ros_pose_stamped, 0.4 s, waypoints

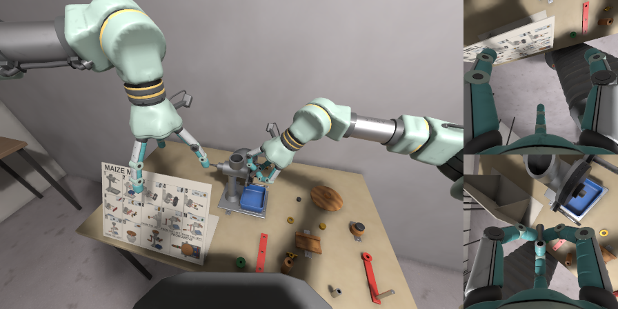R 496 -72 1070, 13 48 -87, -22 -84 -50, 10, tips 0 -14 132, 11 6 132, -12 6 132. L 398 147 1199, 0 0 -100, 0 -100 0, 142, tips 0 82 147, 71 -41 147, -71 -41 147. Base. Camera 111 1 1468, 76 1 -65, 1 -100 0
right_pose: {position: {x: 0.4957, y: -0.0724, z: 1.0703}, orientation: {x: -0.958, y: 0.123, z: -0.035, w: 0.256}}
right_gripper: {position: 0.0103}
right_thumb: {thumb_x: 0.0000, thumb_y: -0.0139, thumb_z: 0.1315}
right_index: {index_x: 0.0105, index_y: 0.0059, index_z: 0.1321}
right_middle: {middle_x: -0.0119, middle_y: 0.0062, middle_z: 0.1320}
left_pose: {position: {x: 0.3982, y: 0.1472, z: 1.1995}, orientation: {x: -1.000, y: 0.000, z: 0.001, w: 0.000}}
left_gripper: {position: 0.1421}
left_thumb: {thumb_x: 0.0000, thumb_y: 0.0820, thumb_z: 0.1466}
left_index: {index_x: 0.0711, index_y: -0.0410, index_z: 0.1465}
left_middle: {middle_x: -0.0711, middle_y: -0.0410, middle_z: 0.1465}
base: {forward: 0.0000, left: 0.0000, turn_left: 0.000}

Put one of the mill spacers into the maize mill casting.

right_pose: {position: {x: 0.5496, y: -0.1427, z: 1.0764}, orientation: {x: -0.864, y: 0.110, z: -0.065, w: 0.487}}
right_gripper: {position: 0.0000}
right_thumb: {thumb_x: 0.0000, thumb_y: -0.0064, thumb_z: 0.1266}
right_index: {index_x: -0.0002, index_y: 0.0001, index_z: 0.1238}
right_middle: {middle_x: -0.0009, middle_y: 0.0002, middle_z: 0.1248}
left_pose: {position: {x: 0.3985, y: 0.1470, z: 1.1994}, orientation: {x: -1.000, y: 0.000, z: 0.001, w: 0.001}}
base: {forward: 0.0000, left: 0.0002, turn_left: 0.000}
